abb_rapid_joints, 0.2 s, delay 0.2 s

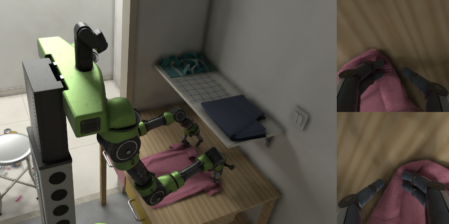R joints -8 20 82 20 -56 145, 688 -112 779, 21 0 -98, -79 -59 -17, 34, tips 0 -26 146, 12 25 147, -12 25 147. L joints -2 20 83 25 -58 139, 688 160 777, 21 0 -98, 79 -59 17, 35, tips 0 27 145, 12 -26 146, -12 -25 146. Torso joints 548. Base. Camera -272 -1109 2104, 42 70 -58, 89 -45 10
T_ROB_R: MoveAbsJ [-7.6,20.1,82.4,20.1,-55.8,144.9], vmax, fine, tool0;
T_ROB_R: g_MoveTo 34.3;
T_ROB_R: Set_thumb [0.0,-26.3,145.7];
T_ROB_R: Set_index [11.5,24.9,146.5];
T_ROB_R: Set_middle [-11.5,25.2,146.8];
T_ROB_L: MoveAbsJ [-2.1,19.6,82.8,24.9,-58.1,138.8], vmax, fine, tool0;
T_ROB_L: g_MoveTo 35.4;
T_ROB_L: Set_thumb [0.0,26.9,145.4];
T_ROB_L: Set_index [11.5,-25.6,146.2];
T_ROB_L: Set_middle [-11.5,-25.5,146.5];
Set_torso [547.5];
Set_base [0.0,0.0,0.0];

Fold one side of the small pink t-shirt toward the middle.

T_ROB_R: MoveAbsJ [-7.6,20.7,81.5,20.2,-55.6,144.7], vmax, fine, tool0;
T_ROB_R: g_MoveTo 44.8;
T_ROB_R: Set_thumb [0.0,-31.2,145.6];
T_ROB_R: Set_index [11.5,31.0,146.5];
T_ROB_R: Set_middle [-11.5,30.8,146.8];
T_ROB_L: MoveAbsJ [-2.1,20.3,82.0,25.0,-57.9,138.6], vmax, fine, tool0;
T_ROB_L: g_MoveTo 45.2;
T_ROB_L: Set_thumb [0.0,31.1,145.3];
T_ROB_L: Set_index [11.5,-30.9,146.3];
T_ROB_L: Set_middle [-11.5,-30.7,146.6];
Set_base [-0.2,-0.1,0.0];
